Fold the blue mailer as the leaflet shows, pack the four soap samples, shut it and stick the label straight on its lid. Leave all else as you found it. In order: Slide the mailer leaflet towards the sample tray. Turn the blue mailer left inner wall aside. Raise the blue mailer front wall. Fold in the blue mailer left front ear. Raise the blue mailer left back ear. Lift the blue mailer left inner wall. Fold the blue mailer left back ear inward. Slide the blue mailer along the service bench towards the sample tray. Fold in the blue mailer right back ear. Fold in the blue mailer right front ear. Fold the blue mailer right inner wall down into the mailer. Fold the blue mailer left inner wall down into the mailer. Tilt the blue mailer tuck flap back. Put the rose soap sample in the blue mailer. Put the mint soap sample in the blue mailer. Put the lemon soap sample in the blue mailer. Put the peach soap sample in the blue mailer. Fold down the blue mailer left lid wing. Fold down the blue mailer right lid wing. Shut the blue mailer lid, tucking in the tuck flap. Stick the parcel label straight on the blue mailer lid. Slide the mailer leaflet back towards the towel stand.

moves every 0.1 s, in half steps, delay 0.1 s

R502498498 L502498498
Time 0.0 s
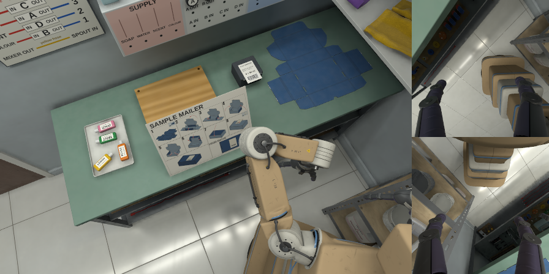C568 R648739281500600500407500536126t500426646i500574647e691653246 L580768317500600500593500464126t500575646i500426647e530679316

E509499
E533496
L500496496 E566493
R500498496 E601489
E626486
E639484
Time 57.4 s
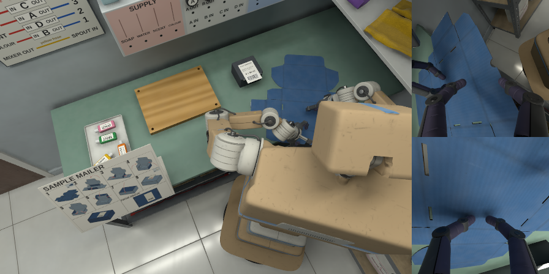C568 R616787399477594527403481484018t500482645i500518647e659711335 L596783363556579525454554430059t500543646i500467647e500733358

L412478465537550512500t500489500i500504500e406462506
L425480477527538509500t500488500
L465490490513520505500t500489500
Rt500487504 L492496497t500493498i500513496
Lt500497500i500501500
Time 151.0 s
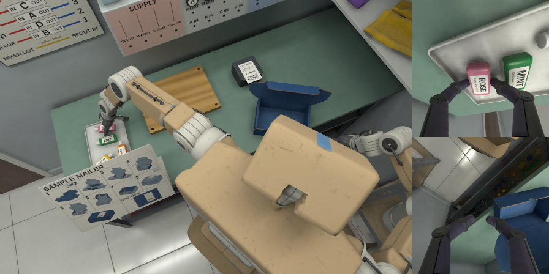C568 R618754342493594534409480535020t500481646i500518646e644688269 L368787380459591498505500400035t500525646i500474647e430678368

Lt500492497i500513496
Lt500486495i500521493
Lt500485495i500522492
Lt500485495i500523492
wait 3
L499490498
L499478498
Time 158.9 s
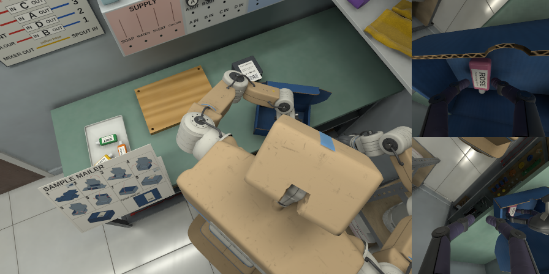C568 R618754342492594534409480535020t500481646i500518646e643688269 L585781384530589535406521529040t500528646i500472646e514702379

L422414500496482500500t500502500i500499500e477430538
L387450513491472501500i500499500e452424544
L365476522489464502500e432426543
L354492524487462501500e415426538
L353490522484462501500e401428527
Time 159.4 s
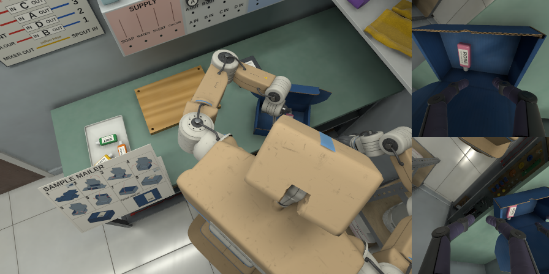C568 R618754342492594534409480535020t500481646i500518646e643688269 L563764386526590535403523511044t500531646i500470646e504685389

L355490518481460500500e389434519
L359488516481460500500e373458505
L358486515479458501500e358480489
L357486513477456501500e346488470
L355484511474452500500
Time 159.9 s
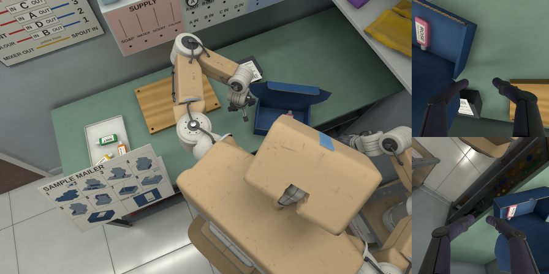C568 R618754342492594534409480535020t500481646i500518646e643688269 L526761391516595528406523474044t500531646i500470646e472672392

L359484509474448500500
L359488506471442502500
L363492504470440505500
L361498498469438508500
L358502493473436510500
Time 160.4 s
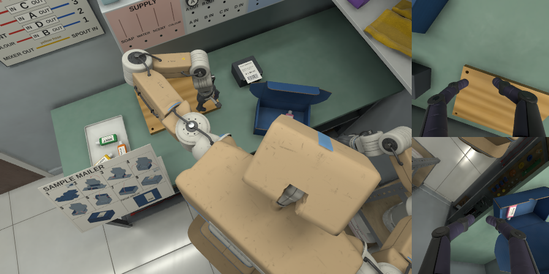C568 R618754342493594534409480535020t500481646i500518646e643688269 L489759393506599509431511429045t500531646i500470646e437671375

L360506485480442513500
Re498500504 L363508478485448514500e461484449
Re498500504 L363510471490454514500e466464450
L359510469494460516500e470452453
L363508466498466515500e474460452
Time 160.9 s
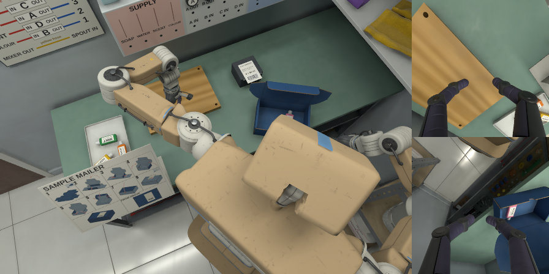C568 R618754342492594534409480535020t500481646i500518646e644688269 L452761389498600491474491404045t500531646i500470646e423668359

L364508465501470513500
L364508461503472512500
L363510459503472512500
L363510457505474511500
L368510456506476510500e486500459
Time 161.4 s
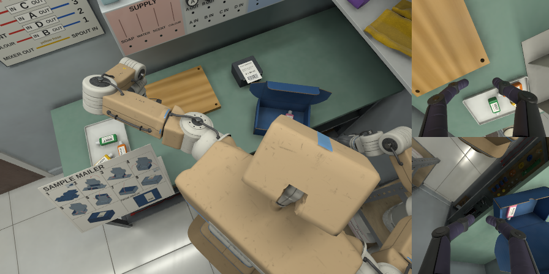C568 R618754342492594534409480535020t500481646i500518646e644688269 L416764380489599489503489401045t500531646i500470646e417660347

L366510453508476512500
L368512449508476512500
L367510447509476511500
L379510451511480510500e491530475
L425506467507488507500e494528483
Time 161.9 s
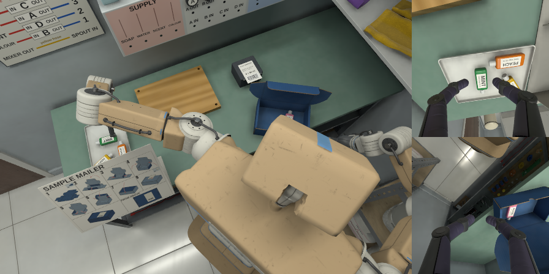C568 R618754342493594534409480535020t500481646i500518646e644688269 L381768368483598492526496403045t500531646i500470646e414662338

L473502487
L499498498
hold
hold
hold
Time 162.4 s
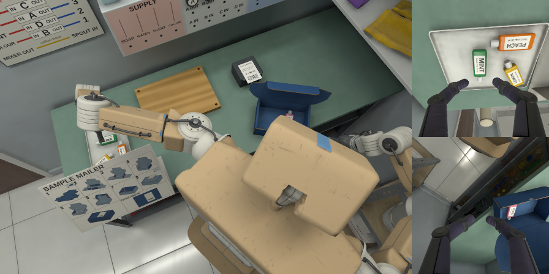C568 R618754342492594534409480535020t500481646i500518646e644688269 L371769364480598493531500405045t500531646i500470646e413665336

hold
L503498498
hold
hold
hold
L499524498500502500500
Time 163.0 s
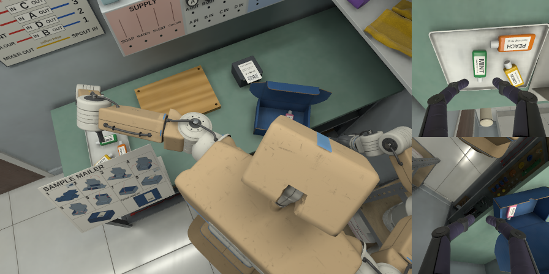C568 R618754342493594534409480535020t500481646i500518646e643688269 L372769364480598493531500405045t500531646i500470646e413665336

L497552499500504500500
L497566499
L497562499501502502500
L499550498e506560506
L501536497e507556496
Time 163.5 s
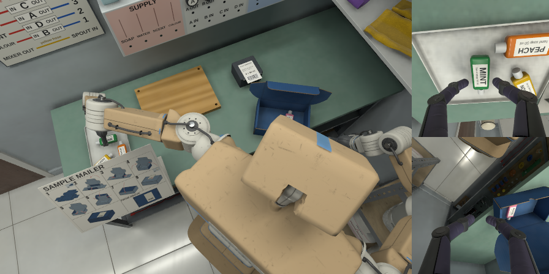C568 R618754342493594534409480535020t500481646i500518646e643688269 L371783365480598494529500404045t500531646i500470646e414675339

L501520494e506538494
L501506494500500500500
hold
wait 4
L501494497
hold
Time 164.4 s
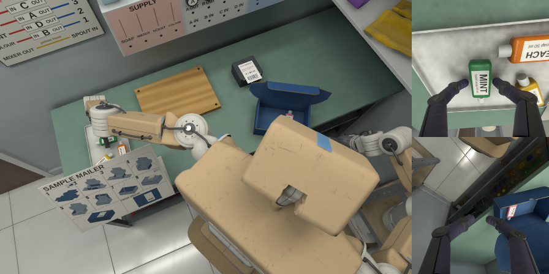C568 R618754342493594534409480535020t500481646i500518646e643688269 L371787365480598494529500404045t500531646i500470646e415683338

hold
hold
Lt500496500i500504500
hold
Lt500496500i500504500
Lt500496500i500504500
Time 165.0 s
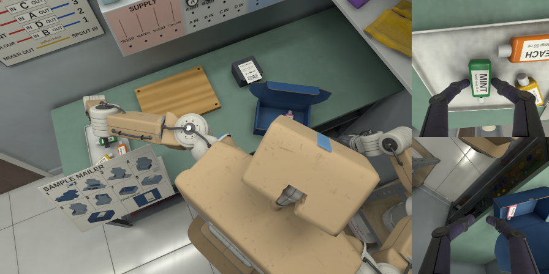C568 R618754342493594534409480535020t500481646i500518646e643688269 L371787365480598494529500404038t500528646i500473646e415683338

Lt500496500i500504500
Lt500499500i500501500
Lt500495498i500509497
L501498497t500489496i500518494
Lt500485495i500523492
Li500521493
Lt500485496i500522493
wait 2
L501496497
L501490497
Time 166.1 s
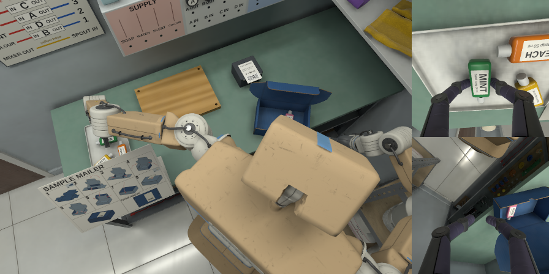C568 R618754342493594534409480535020t500481646i500518646e643688269 L371787365480598494529500404032t500525646i500476646e415683338

L501480497
L506450498500502500500
L515408502499504498500
L545404514496510493500
L589442531492518488500
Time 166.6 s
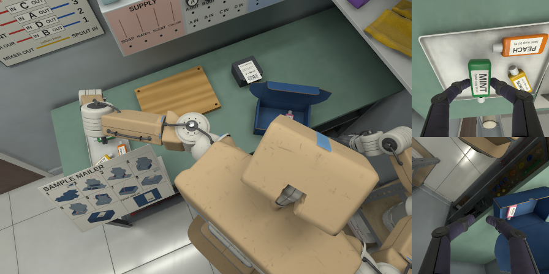C568 R618754342493594534409480535020t500481646i500518646e644688269 L373774365480598494527499404032t500525646i500476646e413674335

L618484544490526485500e504492521
L632498547489528483500e508502535
L631500542489528483500e512506545
L632500537492528484500
L636500535494530483500
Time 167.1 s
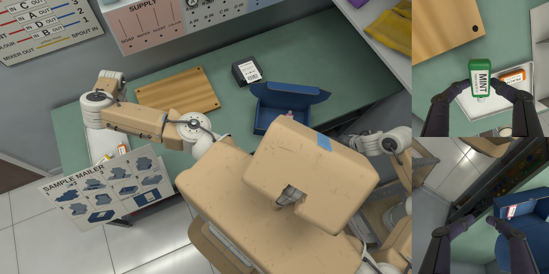C568 R618754342493594534409480535020t500481646i500518646e643688269 L404771376491599489503489401032t500525646i500476646e414669340

L636498532494530483500
L634496528494528483500
L638494526494530483500
L633492520495530482500
L637488515497532481500
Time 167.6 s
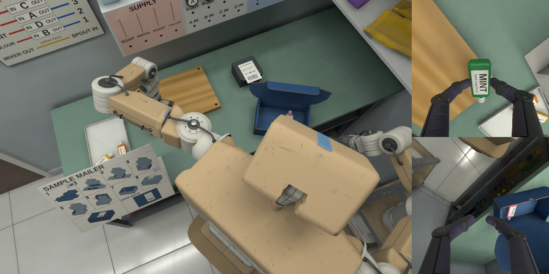C568 R618754342493594534409480535020t500481646i500518646e644688269 L436771384500599485478486403032t500525646i500476646e419671353

L636486509500532481500
L638484505501534483500
L638480497503534482500
L637476491506536480500
L632474485509538480500
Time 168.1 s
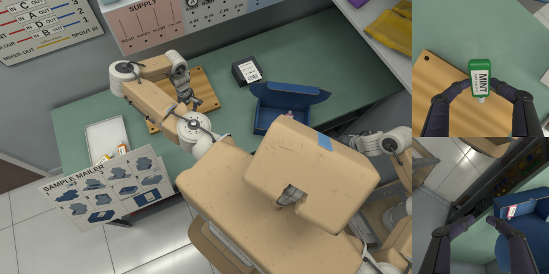C568 R618754342493594534409480535020t500481646i500518646e644688269 L475767386511598484446492416032t500525646i500476646e429672368

L633470477513540483500
L631468471516540485500
L628466466521540484500e570492555
L630466462525544487500e592486560
L632468466532546491500
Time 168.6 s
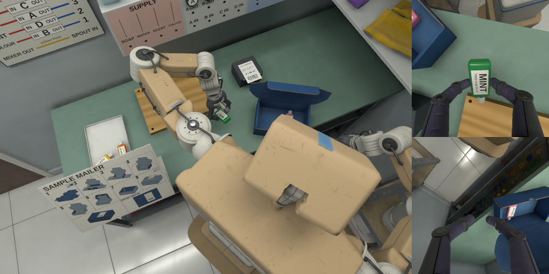C568 R618754342493594534409480535020t500481646i500518646e643688269 L506761381519598490422509438032t500525646i500476646e444672381

L632478473537546495500
L639486483542548499500e687482547
L637500496544548505500e704482522
L635512511544548510500
L632524521545548514500
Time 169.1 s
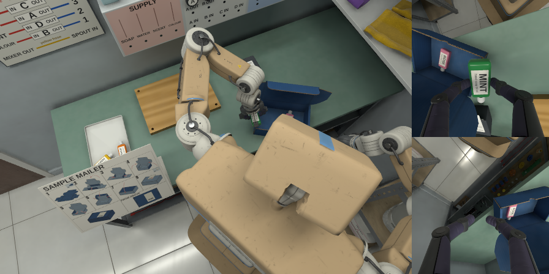C568 R618754342493594534409480535020t500481646i500518646e643688269 L545758378521596517404524487032t500525646i500476646e486667393

L629532524542550518500
L598528520533538515500
L547512510519520507500
hold
hold
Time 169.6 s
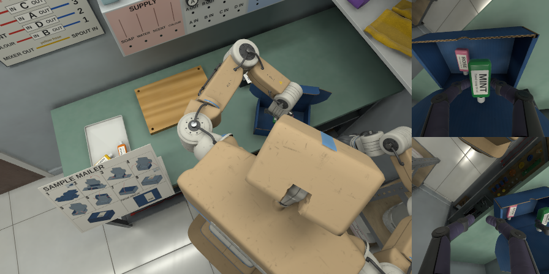C568 R619754342492594535409480535020t500481646i500518646e643688269 L569764383519591536403511523032t500525646i500476646e519671385

hold
L498498501
L499502503
L501520509492498503500
L501542516484498505500
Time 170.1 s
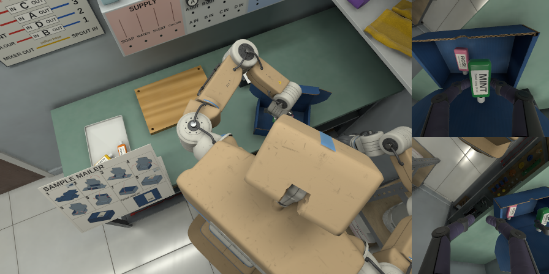C568 R618754342492594534409480535020t500481646i500518646e643688269 L568764383519591536403511523032t500525646i500476646e519672385

L501554516483500506500e490526504
L500556512483500506500
L500556504484500505500
L500554500486500504500
L499544498491500501500
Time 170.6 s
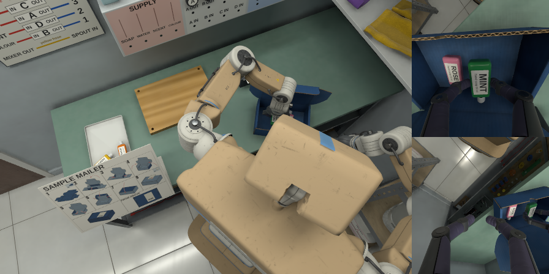C568 R618754342492594535409480535020t500481646i500518646e643688269 L569780386513597522402509520032t500525646i500476646e518679385

L499530498
L496516498500500500500
L498508497
hold
hold
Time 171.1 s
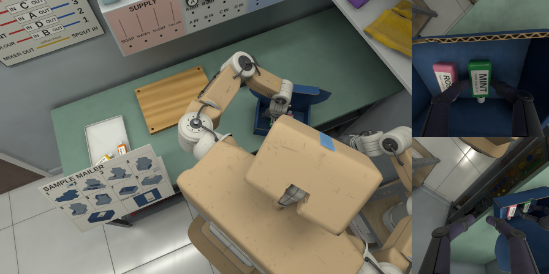C568 R618754342492594534409480535020t500481646i500518646e643688269 L569786386512597519402509520032t500525646i500476646e518685384

hold
hold
hold
L497496499
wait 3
Lt500493498i500511497
L499494498t500501500i500501500
Lt500502500i500498500
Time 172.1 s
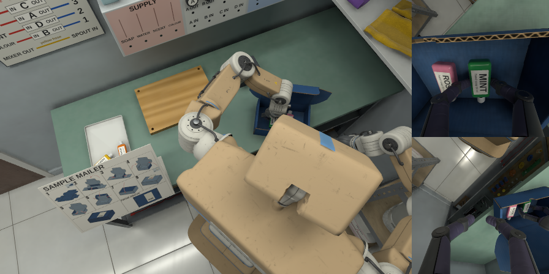C568 R618754342492594534409480535020t500481646i500518646e643688269 L568786387512597519402509520033t500525646i500476646e518685384

L498486497502500499500t500504500i500496500
L497444492511500495500i500496500
L491400486522502493500e496440512
L472390478519506493500t500502500i500498500e484432515
L443408470507512496500e458440520
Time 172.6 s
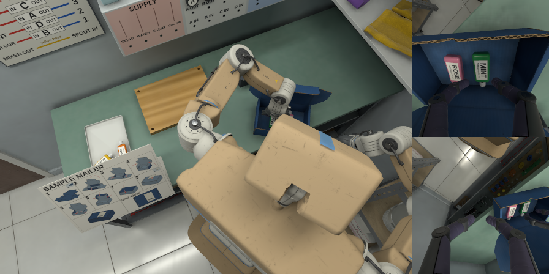C568 R618754342492594534409480535020t500481646i500518646e643688269 L567773385517595528403510522042t500530646i500471647e516678386

L408450471486516504500i500499500
L379482473473520510500
L365500474468522513500
L363502475471522511500
L365504474476518511500
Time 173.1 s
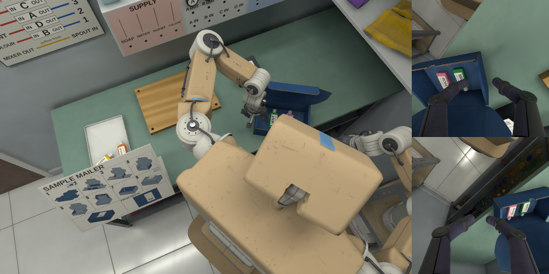C568 R618754342492594534409480535020t500481646i500518646e643688269 L540764378516598511407511536044t500531646i500470647e492670393

L369506472479516511500
L367506470480516510500
L369506472484514508500
L367506473485512507500
L369506472486510509500
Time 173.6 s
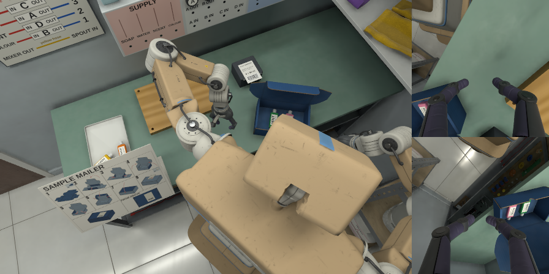C568 R618754342492594534409480535020t500481646i500518646e643688269 L506766371509599492412511547045t500531646i500470647e456672388

L366506469489510509500
L369506469491510508500
L370506471491510508500
L367506470491510508500
L366504469494510509500
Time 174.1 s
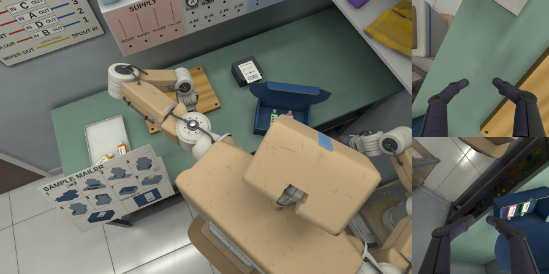C568 R618754342492594534409480535020t500481646i500518646e643688269 L471769364501598482416511553045t500531646i500470647e428673366

L370502467495508508500
L369502465495508508500e465466423
L371502466495508508500
L370500467496508509500
L370500467496508509500
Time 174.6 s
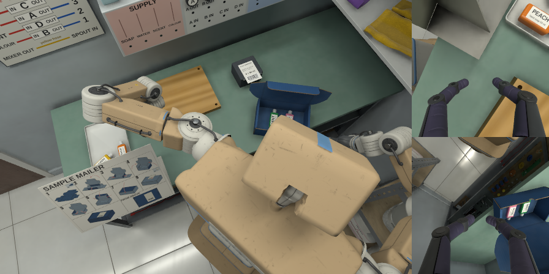C568 R618754342492594534409480535020t500481646i500518646e643688269 L436770355495597477419509558045t500531646i500470647e415666343

L368498463496508509500e489480450
L371498461498508508500
L370496459499508510500
L372496458499506510500
L373494460499506510500
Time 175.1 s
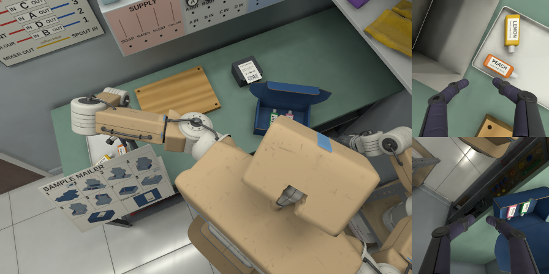C568 R618754342493594534409480535020t500481646i500518646e643688269 L402770346486596475423505563045t500531646i500470647e413660331

L372494458499506510500e498506485
L370494459499508510500e496522486
L380494460499506510500
L427494475500504507500
L472496489
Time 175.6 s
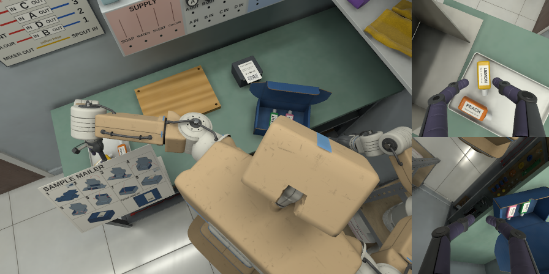C568 R618754342493594534409480535020t500481646i500518646e643688269 L369769336478594474426501567045t500531646i500470647e412663327

hold
hold
hold
hold
L502500499
hold
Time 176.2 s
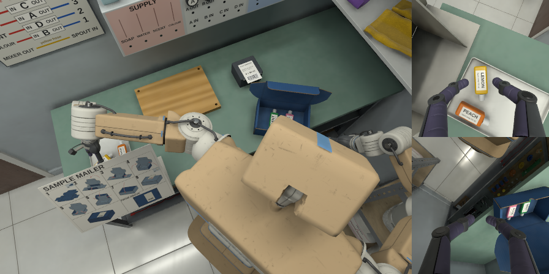C568 R618754342493594534409480535020t500481646i500518646e643688269 L368769336477594475426500567045t500531646i500470647e412663327

L502500499
hold
hold
hold
L503522501
